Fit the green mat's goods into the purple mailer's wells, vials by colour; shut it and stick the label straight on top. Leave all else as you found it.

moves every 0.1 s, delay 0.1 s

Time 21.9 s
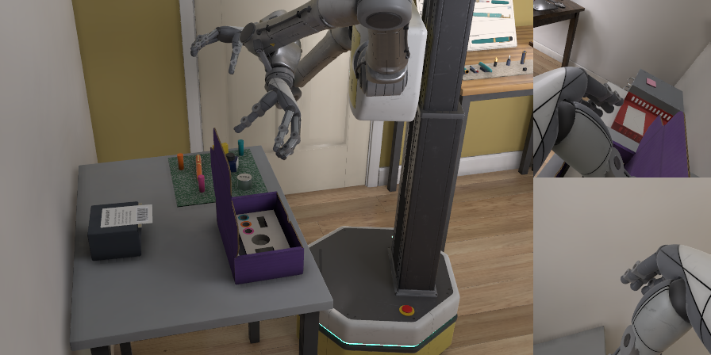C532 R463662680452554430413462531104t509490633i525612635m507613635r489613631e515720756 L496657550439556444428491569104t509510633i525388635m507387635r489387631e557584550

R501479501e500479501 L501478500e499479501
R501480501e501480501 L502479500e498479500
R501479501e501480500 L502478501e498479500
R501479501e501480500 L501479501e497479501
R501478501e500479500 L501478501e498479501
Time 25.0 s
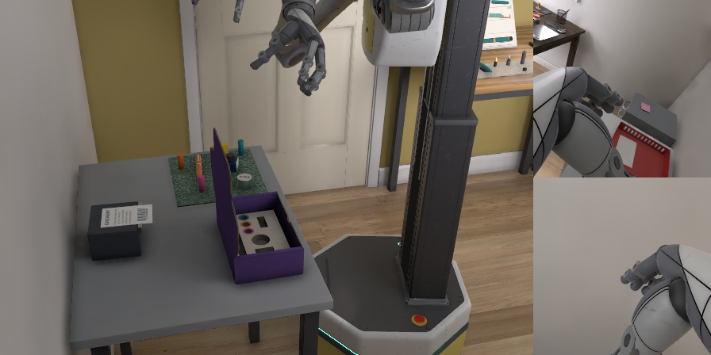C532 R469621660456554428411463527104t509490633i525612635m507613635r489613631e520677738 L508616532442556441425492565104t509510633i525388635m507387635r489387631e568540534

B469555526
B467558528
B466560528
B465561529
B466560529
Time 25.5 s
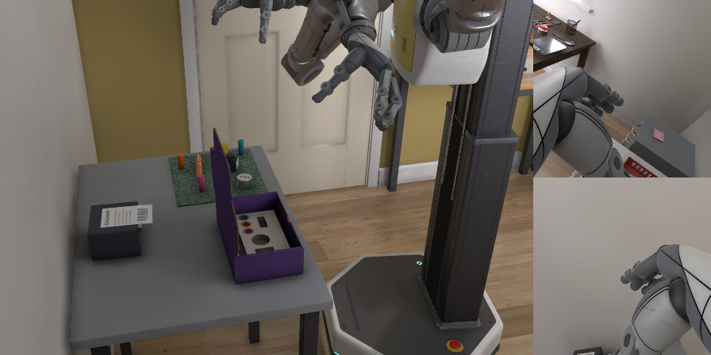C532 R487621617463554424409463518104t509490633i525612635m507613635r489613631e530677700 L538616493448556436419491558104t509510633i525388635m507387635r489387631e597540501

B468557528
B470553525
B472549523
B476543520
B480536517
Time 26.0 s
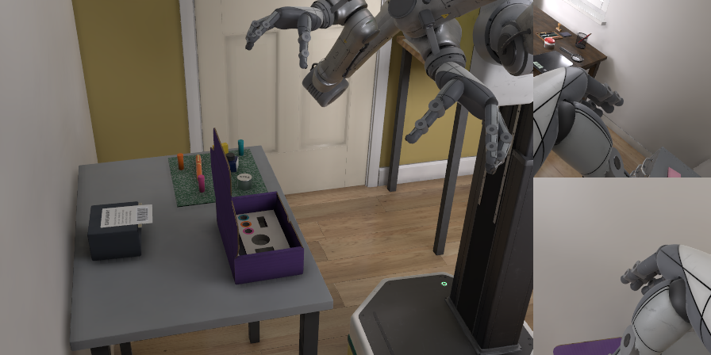C532 R509621576471554421408462509104t509490633i525612635m507613635r489613631e543677664 L572616458455556431414491550104t509510633i525388635m507387635r489387631e630539472

B485528514
B489520510
B494511505
hold
hold
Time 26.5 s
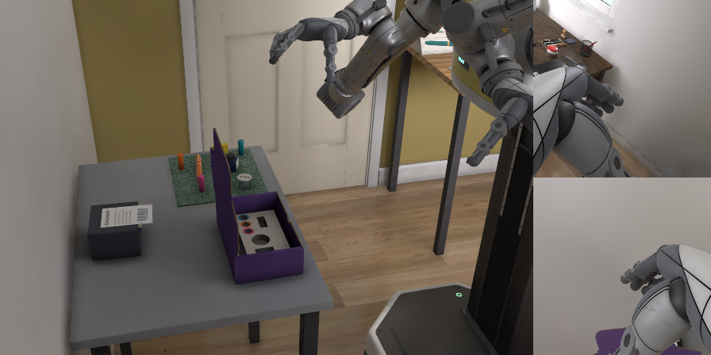C532 R520621558474554420407462505104t509490633i525612635m507613635r489613631e550677648 L589616443458556429411491546104t509510633i525388635m507387635r489387631e645539460

hold
hold
hold
hold
hold
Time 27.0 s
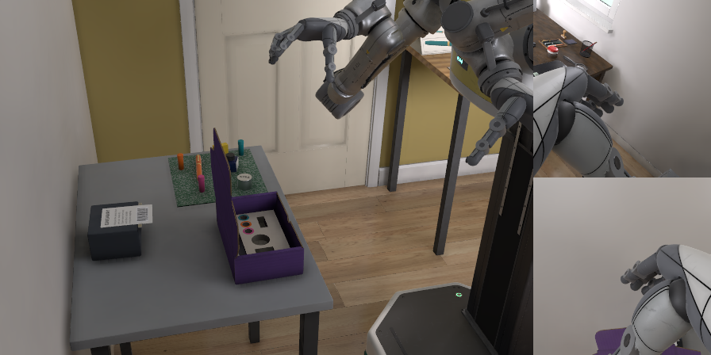C532 R520621558474554420407462505104t509490633i525612635m507613635r489613631e550677647 L588616443458556429411491546104t509510633i525388635m507387635r489387631e646540460

hold
hold
Li499500500m500505500r500501500
Li496500500m499530495r499519501
Li494500500m499557473r499551488
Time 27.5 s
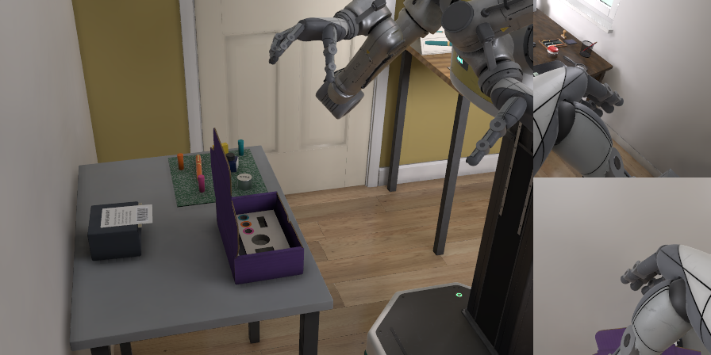C532 R520621558474554420407462505104t509490633i525612635m507613635r489613631e550677647 L588616443458556429411491546104t509510633i524387635m506391635r489388631e646540460

Li493500500m500554455r500565456
Lm500530454r501546447
Lm501509477r502517460
Lm501503492
Lm501501495r501501493
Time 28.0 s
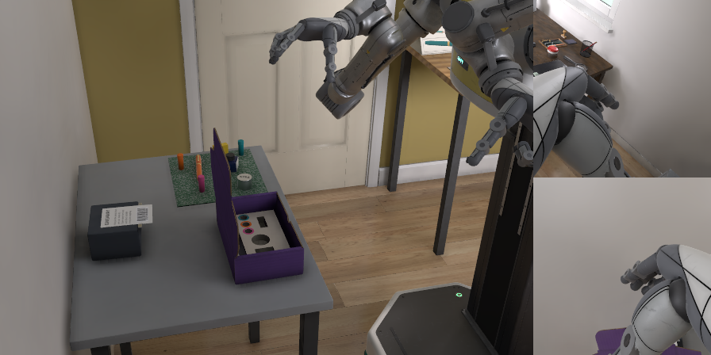C532 R520621558474554420407462505104t509490633i525612635m507613635r489613631e550677647 L588616443458556429411491546074t509510633i517388634m506452585r489458578e646540460

Lr500499495
hold
hold
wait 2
L502502503502500500500
L502508506506499500500e500503497
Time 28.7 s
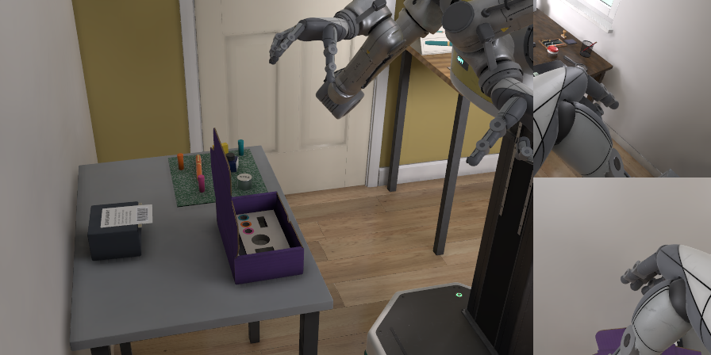C532 R520621558474554420407462505104t509490633i525612635m507613635r489613631e550677647 L589616443458556429411491546073t509510633i517388634m507453580r489457572e646540460

L502516510511499500500e501504496
R501499501 L502523515516499500500e503507494
L501528521522498501500e505510491
L499531529527497502500e506513489
L497533538531497504500e507516487
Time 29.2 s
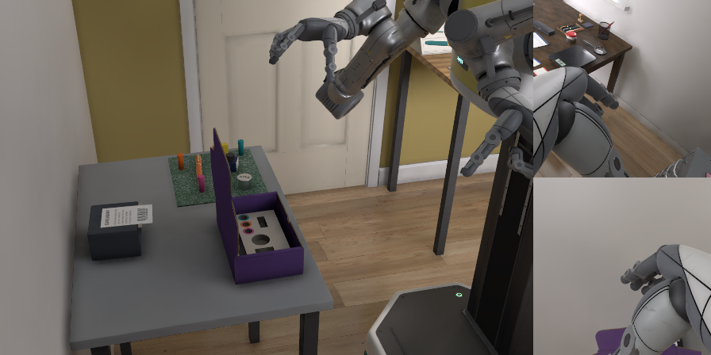C532 R520621558474554420407463505104t509490633i525612635m507613635r489613631e550677647 L589626450459571443410481540073t509510633i517388634m507453580r489457572e647543457

L492532547536496506500e509520485
L485526554540495509500e509523484
L477517560543493512500e509526483
L468506563545490515500e509530481
L458492561546487518500e509534480
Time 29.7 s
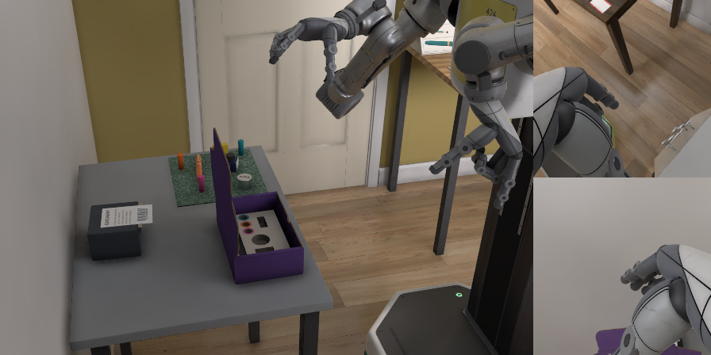C532 R520621558474554420407462505104t509490633i525612635m507613635r489613631e550677647 L582642477451587493413452508073t509510633i516388634m507453580r489457572e651552450

L448478552547483520500e508538480
L439466538546478522500e506541480
L433458518544473522500e505544481
L429456495542468520500e502545482
L428462471540463517500e499546484
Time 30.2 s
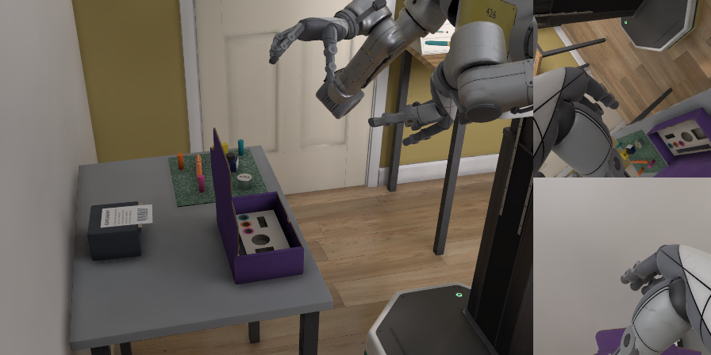C532 R520621558474554420407462505104t509490633i525612635m507613635r489613631e550677647 L548626501416548527449451429074t509510633i516388634m507453580r489457572e654573440

L432475448536459512500e497546486
L441494431532457506500e495547488
L453516423529456499500e494546490
L466541420527456492500e494548492
L480563427524459485500
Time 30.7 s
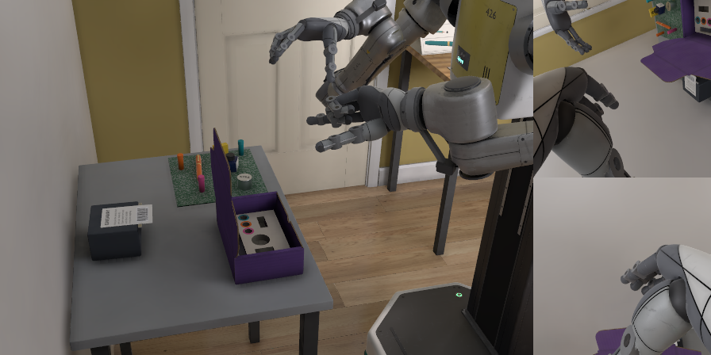C532 R520621558474554420407462505104t509490633i525612635m507613635r489613631e550677647 L519620470407533485515498401074t509510633i516388634m507453580r489457572e652590435

L495581441522464478500e488546495
L504586459522469474500e485542498
L506580481526475475500e482542500
L500563503531479478500e478542502
L491544520534482483500e473540504
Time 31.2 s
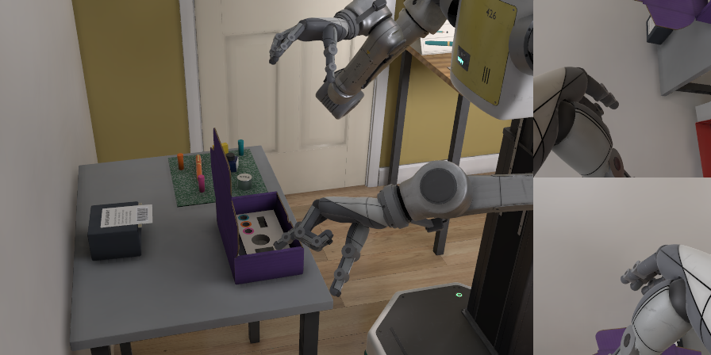C532 R520621558474554420407462505104t509490633i525612635m507613635r489613631e550677647 L516666442451580466576519437074t509510633i516388634m507453580r489457572e644616434

L484529532535485486500e470537506
L482520538534488487500e469534508
L483513541531492488500e470529509
L486507541527494490500
L488503538523496491500
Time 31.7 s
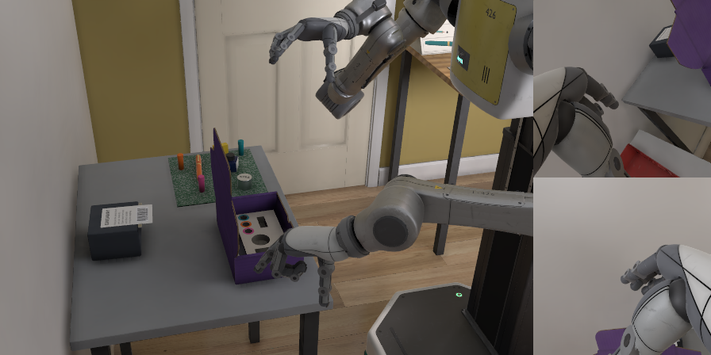C532 R520621558474554420407462505104t509490633i525612635m507613635r489613631e550677647 L509680462478597514592525471074t509510633i516388634m507453580r489457572e629632438

L491501533519498492500
L493499527514499494500
L496498519509500496500
L499498511505500498500
hold
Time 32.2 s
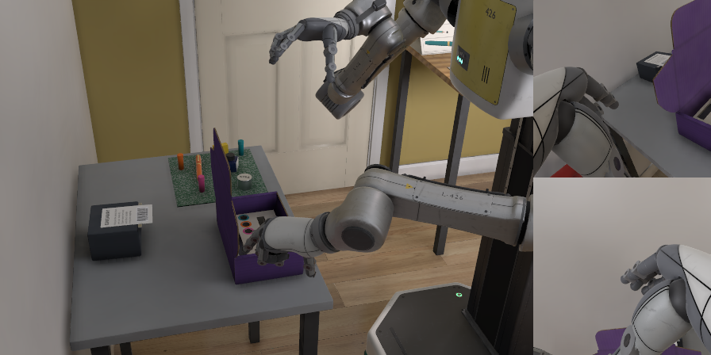C532 R520621558474554420407462505104t509490633i525612635m507613635r489613631e550677647 L505680476489591539596521480074t509510633i516388634m507453580r489457572e622636440

hold
hold
hold
hold
L501498502
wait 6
Rm500499500
Ri498500500m499487501r500493501
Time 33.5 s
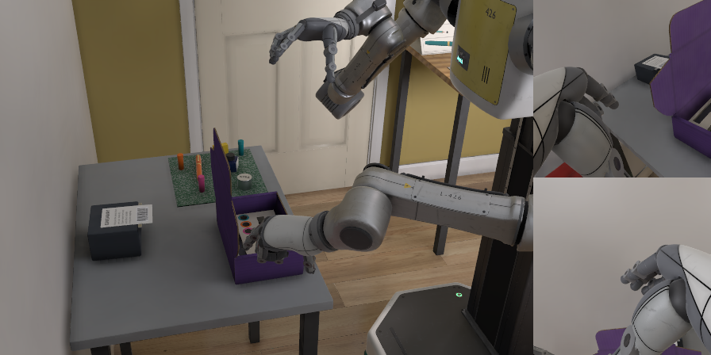C532 R520621558474554420407462505104t509490633i525612635m507613635r489613631e550677647 L505680477489591540596521480074t509510633i516388634m507453580r489457572e622636440

Ri495500500m498454486r499465497
Ri493500499m499443464r500436470
Ri494500499m501455452r501444448
Rm501480464r503472447
Rm501495484r501494470
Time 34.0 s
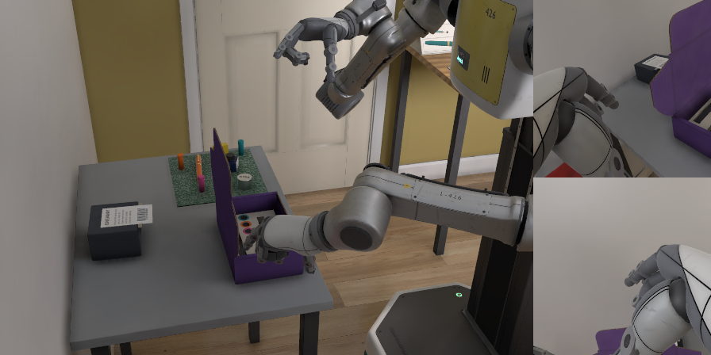C532 R520621558474554420407462505075t509490633i517612634m506550593r489545591e550677647 L505680477489591540596521480074t509510633i516388634m507453580r489457572e622636440

Rm501498493
Rm501500495
Rm500500496r500500499
hold
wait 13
R490494507500504501500t501503501i500493502
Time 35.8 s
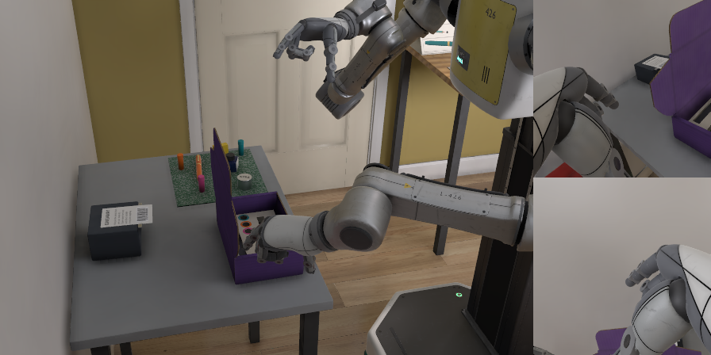C532 R520621558474554420407462505073t509490633i517612634m506547580r489543571e550677647 L505680477489591540596521480074t509510633i516388634m507453580r489457572e622636440

R478489514500509503500t501507501i500490502
R467487520500513504500t502510501i500488501
R461486524500516504500t502510500i500489500e488489505
R459486528500517503500t502509500i500490500e487488506
R459487531500518502500t501509500i499490500e488488506
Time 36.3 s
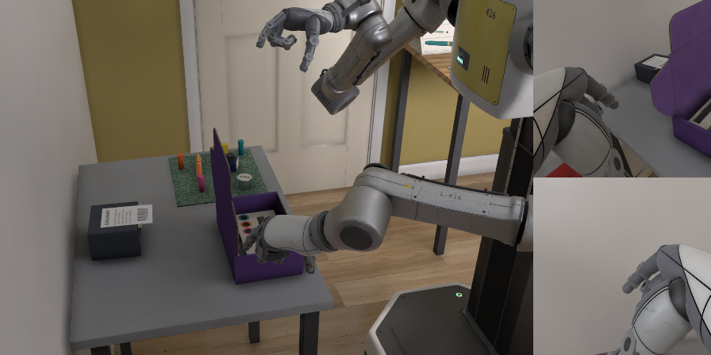C532 R504615567456552427412458523054t511502634i517597636m506547580r489543571e545672649 L505680477489591540596521480074t509510633i516388634m507453580r489457572e622636440

R460491533501518501500t502510500i500489500e490489507
R462493535502518500500t502510500i500489500e491489508
R464496538502519499500t502509500i500490500e492490508
R465499541502519498500t502509500i500495500e493491509
R468503542503519497500t502508500i500497500e494492509
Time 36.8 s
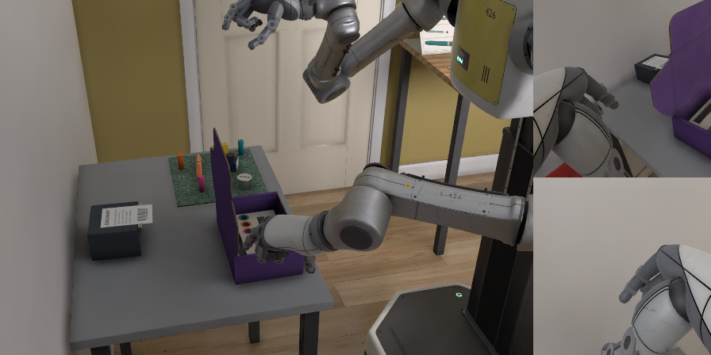C532 R482612586435554446424457548031t513516634i516580636m506547580r489543571e540666654 L505680477489591540596521480074t509510633i516388634m507453580r489457572e622636440

R470506543503518495500t500505499i501489498m500500499r500500499e494492509
R473509544503518494500t500497500i500498500m500500501r500501500e495492510
R476513543504518493500t500499500m500500501r500500501e496493509
R479517543504517491500t500503500i499500500r500500501e497495509
R483521542504516489500t500503500i499502500e498496508
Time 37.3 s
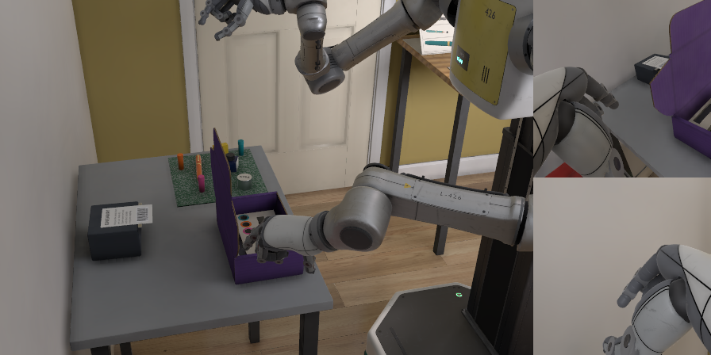C532 R466617609429564472438461568025t514520634i517577636m507547580r489544572e538663659 L505680477489591540596521480074t509510633i516388634m507453580r489457572e622636440

R486524541504515488500e500497508
R489526539505515488500e500498508
R493529536504514487500e501499506
R496531534504512485500
R498532531504511485500e504506496
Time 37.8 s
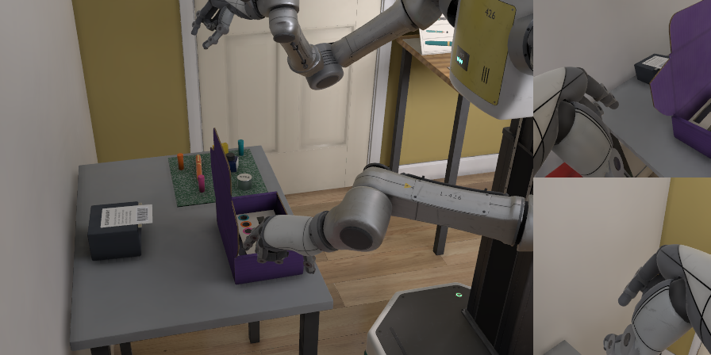C532 R460632630441581495450469581024t514523634i516578636m507547581r489543572e539662663 L505680477489591540596521480074t509510633i516388634m507453580r489457572e622636440

R501533529504510484500e508516477
R504535525503509483500e512522462
R507536521503508483500e513520460
R509537519504507483500e512516464
R510538517504506482500e511512467
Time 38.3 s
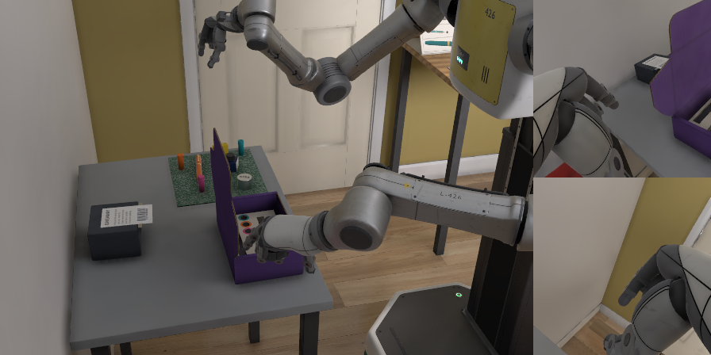C532 R462652645468595507455478587024t514523634i516578636m507547581r489543572e545672648 L505680477489591540596520480074t509510633i516388634m507453580r489457572e622636440

R512538514503505482500e510509469
R514537510503504482500e509507471
R516536507502503481500e509505473
R517535505502502481500e508504474
R518535503502501481500e508503476
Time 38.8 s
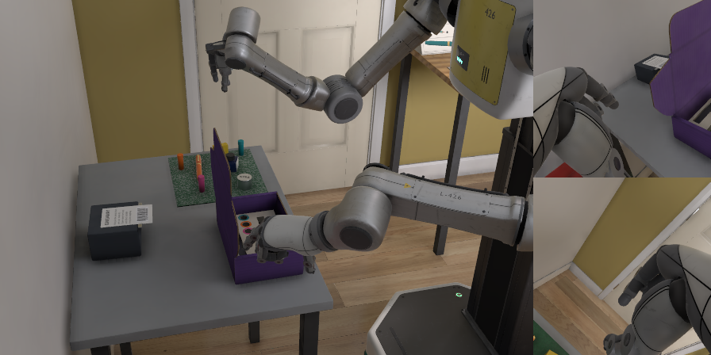C532 R471672651503599513456490589024t514523634i516578636m507547581r489543572e550676633 L505680477489591540596521480074t509510633i516388634m507453580r489457572e622636440

R518533501501501482500e507502478
R515526500501500486500e505500483
R512518500501500490500e504500488
R507509501500500494500
hold
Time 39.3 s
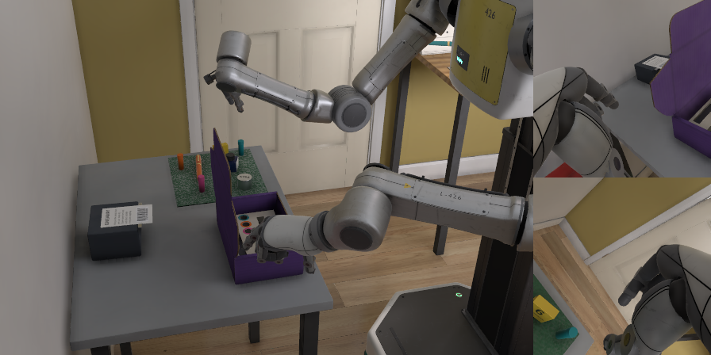C532 R479686651527595515456499590024t514523634i516578636m507547581r489543572e554677626 L505680477489591540596521480074t509510633i516388634m507453580r489457572e622636440

hold
hold
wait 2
R501498502
hold
hold
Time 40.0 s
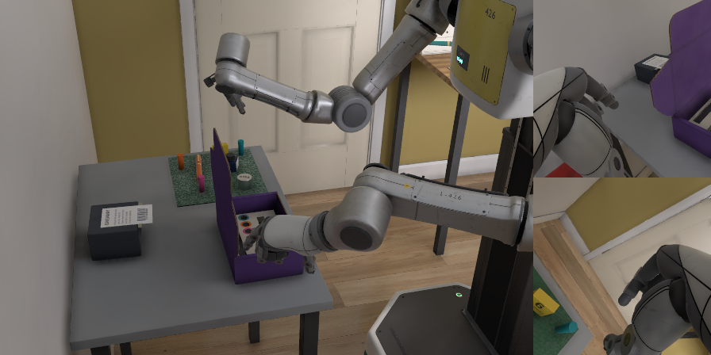C532 R479686651529595514456500590024t514523634i516578636m507547581r489543572e553677626 L505680477489591540596521480074t509510633i516388634m507453580r489457572e622636440

hold
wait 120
R492508499
R483519497500501501500
R476529495500502501500
R474535495500502500500
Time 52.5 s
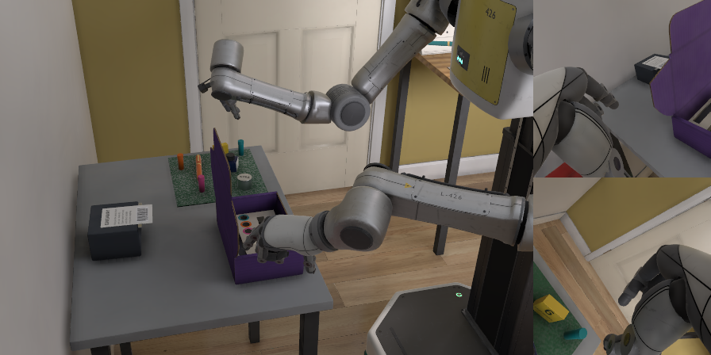C532 R475691650529595514457500590024t514523634i516578636m507547581r489543572e552676625 L505680477489591540596521480074t509510633i516388634m507453580r489457572e622636440

R480532496
R489524498500501501500
R496513500
hold
hold
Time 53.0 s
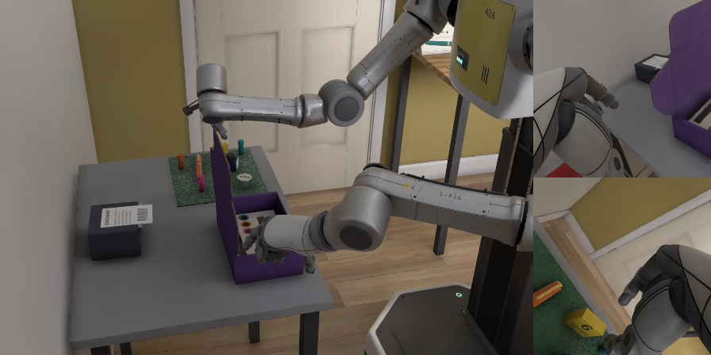C532 R467704648530594514459500591024t514523634i516578636m507547581r489543572e548672625 L505680477489591540596521480074t509510633i516388634m507453580r489457572e622636440

hold
hold
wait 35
R501507501t500502500i500497500
R501515501t501505500i500494500
R502519502
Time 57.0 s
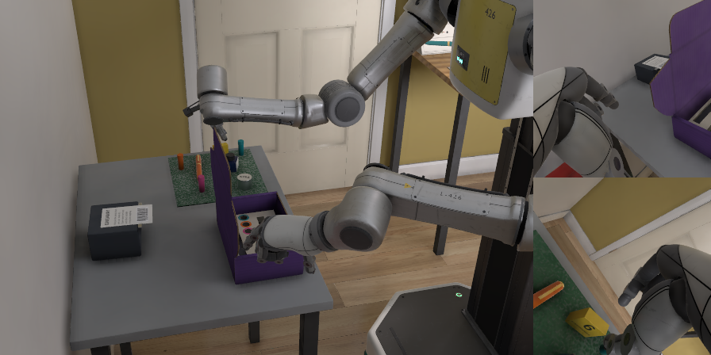C532 R467706648530594514459500591022t514524634i516577636m507547581r489543572e549672625 L505680477489591540596521480074t509510633i516388634m507453580r489457572e622636440

R502519502t501504500i500494500
R501517501t500503500i500494500
R501513501t500503500i500494500
R501507501499499501500t500504500i500494500
Rt501504500i501494500
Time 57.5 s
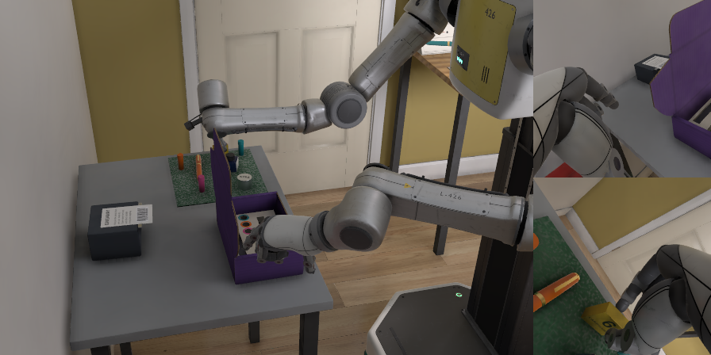C532 R467715648529595514458500591010t515530634i517567636m507547581r489543572e551674625 L505680477489591540596521480074t509510633i516388634m507453580r489457572e622636440

Rt501504500i501494500
R501499501500500500500t501504500i501494500
Rt501504500i501494499
Rt500503499m500500499r500500499
R501500501t500508498i501491497m500500497r500500497
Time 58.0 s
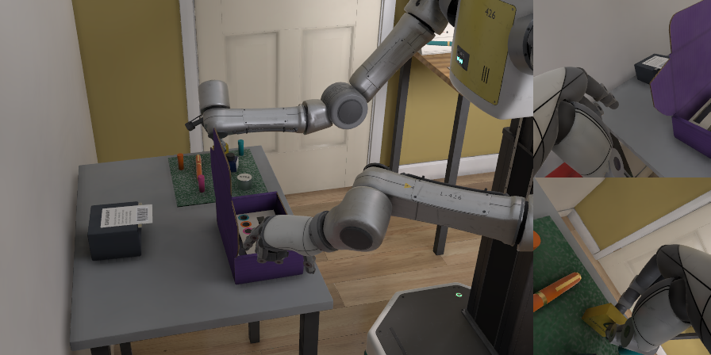C532 R467715648529595514458500591004t516533634i518561636m507547580r489544572e551674625 L505680477489591540596521480074t509510633i516388634m507453580r489457572e622636440

Rt501513496i502487495m500500496
Rt501513496r500500497
Rt501514496i502486495m500500497r500500497
Rt501514496m500500497r500500497
Rt501514496m500500497r500500497
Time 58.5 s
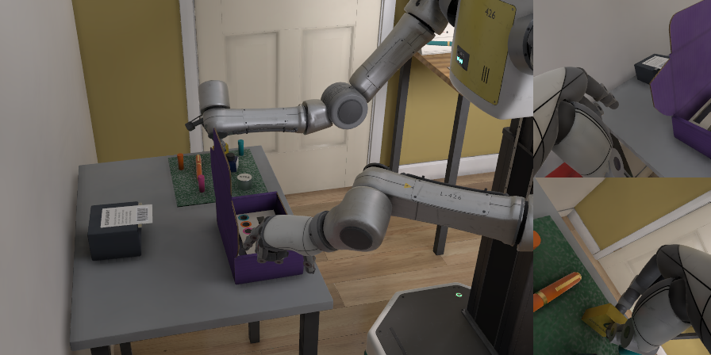C532 R467715648529595514458500591003t516534634i517560636m507547575r489544567e551674625 L505680477489591540596521480074t509510633i516388634m507453580r489457572e622636440

Rt501513496m500500497r500501497
Rt501514496m500500497r500501497
Rt501514496m500500497r500501497
Rt501513496m500500497r500501497
Rt501513496m500500497
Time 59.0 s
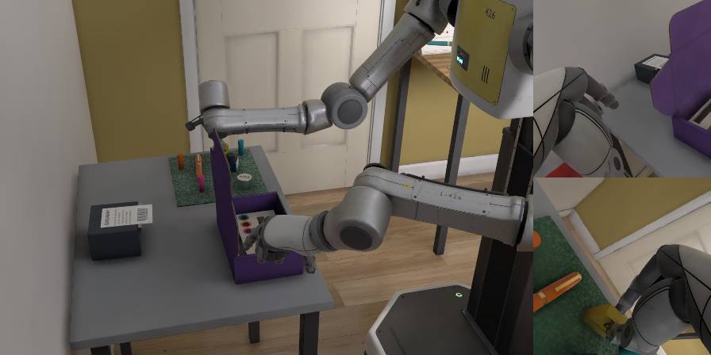C532 R467715648529595514458500591003t516534634i517560636m507548571r489545562e551674625 L505680477489591540596521480074t509510633i516388634m507453580r489457572e622636440

Rt501514496m500501497r500501498
R501495499t501514496r500501499
R502483496500499500500t501513496
R504473490501495500500t501513496
R507470480502489501500t501514496e508505494
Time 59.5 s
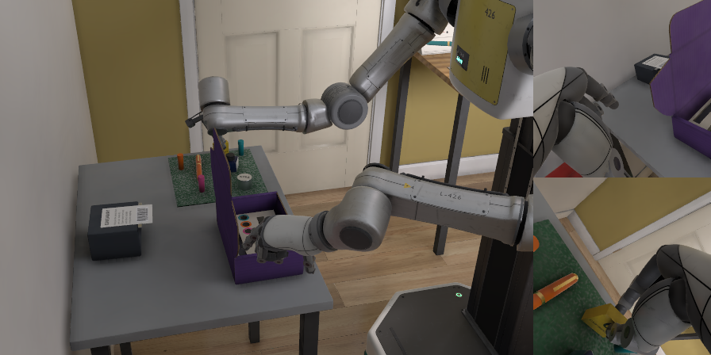C532 R468709646529595515455499589004t516534634i517560636m507549568r489546560e551674624 L505680477489591540596520480074t509510633i516388634m507453580r489457572e622636440

R510472471502484501500t501514496e512510498
R513478466502483501500t501513496e513511501
R513483463502482501500t501513496e512510504
R514487462501482501500t501513496e511509503
R514490461501482500500t501514496e510508502
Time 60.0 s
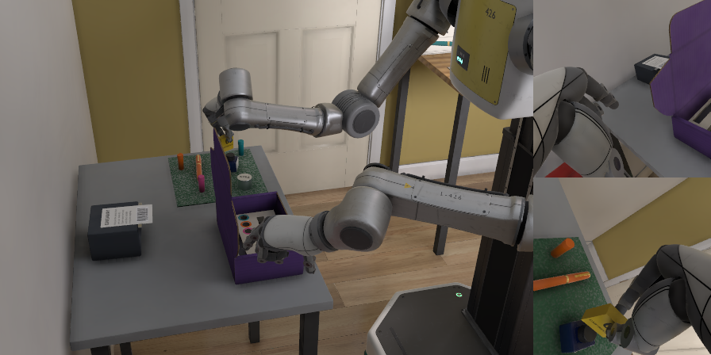C532 R473698628519595526430494571004t516534634i517560636m507549568r489546560e559681624 L505680477489591540596520480074t509510633i516388634m507453580r489457572e622636440

R515491460500482500500t501514496e509507501
R515492459500482500500t501513496e508505500
R516493458500482500500t501513496e507504498
R516494458500482500500t501513496e503503501
R516495458499482500500t501514496e502502500
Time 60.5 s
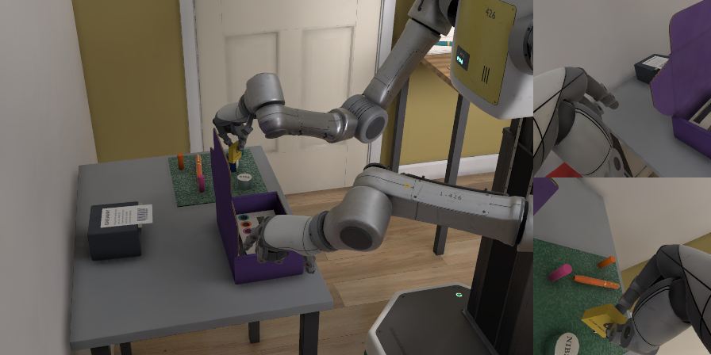C532 R481694605508594533410493543004t516534634i517560636m507549568r489546560e564684625 L505680477489591540596520480074t509510633i516388634m507453580r489457572e622636440

R516496458499482499500t501514496e504501495
R517497456499482498500t501513496e500498496
R517498455499482498500t501513496e498497497
R516500456499482498500t501513496e497497496
R516502456499482497500t501514496e494496497
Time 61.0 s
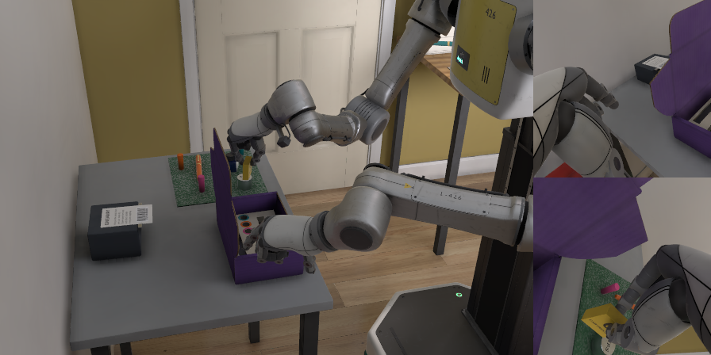C532 R489693581499594534401495511004t516534634i517560636m507549568r489546560e564684623 L505680477489591540596521480074t509510633i516388634m507453580r489457572e622636440

R516505457499482497500t501514496e496496495
R515510459499482497500t501513496e494495498
R514518461499483497500t501513496e495496499
R510523470499487498500t501513496e499499497
R505524482t501514496e503502497
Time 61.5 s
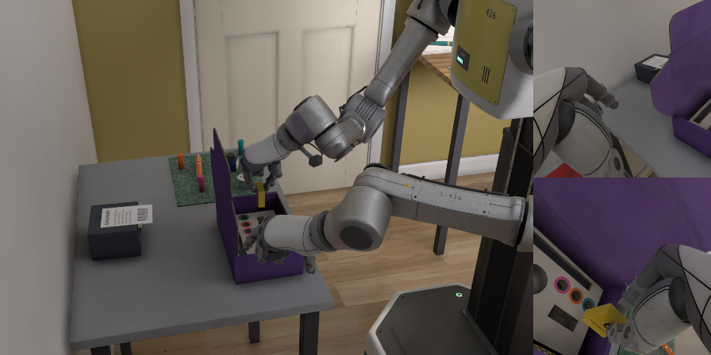C532 R496699561494594533401499483004t516534634i517560636m507549568r489546560e562682622 L505680477489591540596521480074t509510633i516388634m507453580r489457572e622636440

R502519492t501514496
R500510498t501513496
R500503501t501513496
Rt501514496
Rt501514496
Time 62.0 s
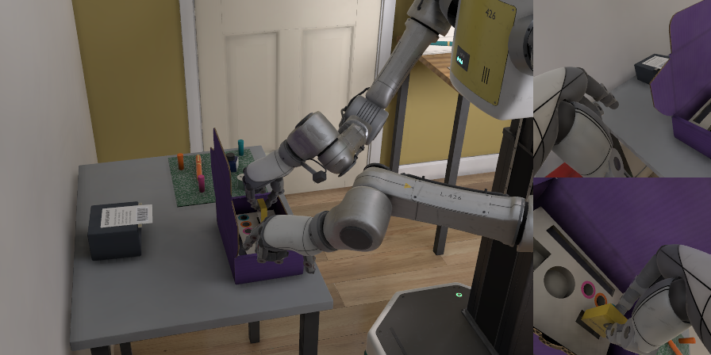C532 R496706557493595532402500480004t516534634i517560636m507549568r489546560e563683621 L505680477489591540596521480074t509510633i516388634m507453580r489457572e622636440

Rt501513496
Rt500513496
Rt500513496
Rt500514496
Rt500514496
Rt500514496
Rt500513496
Rt500513496
Rt500514496
Rt500514496
R501501502499499500500t500514496
R502504502499498501500t500513496
R501504502t500513496
R501503502t500514496
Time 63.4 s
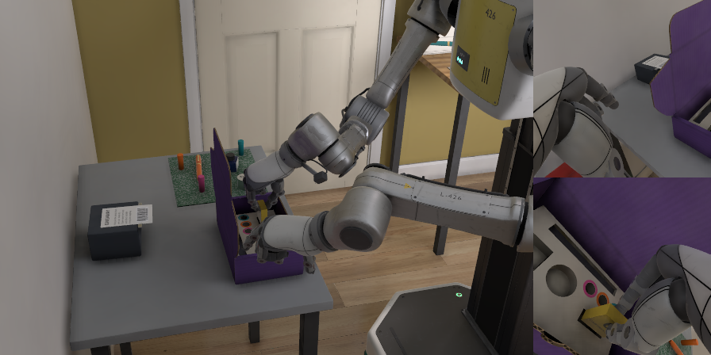C532 R496707558492595531402499478004t516534634i517560636m507549568r489546560e564684623 L505680477489591540596521480074t509510633i516388634m507453580r489457572e622636440

R501505501t500514496
R501508501t500514496
R501508501t500513496
R501508501t500513496
R501505501t500514496
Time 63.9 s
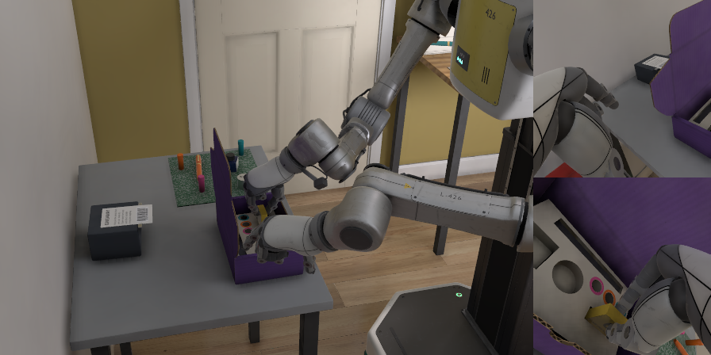C532 R496711558492595531402499479004t516534634i517560636m507549568r489546560e565685623 L505680477489591540596521480074t509510633i516388634m507453580r489457572e622636440

Rt500514496
Rt500514496
Rt500513496
Rt500513496
Rt500514496
Rt500514496
Rt500514496
Rt500513496
Rt500513496
Rt500514496
Rt500514496
Rt500510497i502490496
R501500501t500503499i501497499
R502500501t500499500i500501500
hold
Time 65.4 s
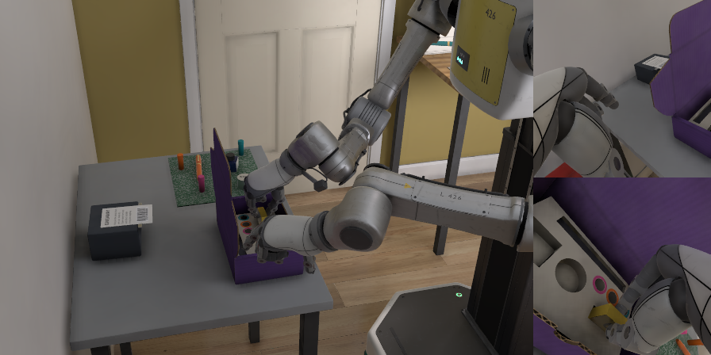C532 R496712558492595531402499478005t516534634i518560636m507549568r489546560e565685623 L505680477489591540596521480074t509510633i516388634m507453580r489457572e622636440

Rt500499500
Ri500501500
Rt499497500i499503500
Rt499495500i499508499m500499503r500499503
Rt500496500i499508499m500500505r500498506
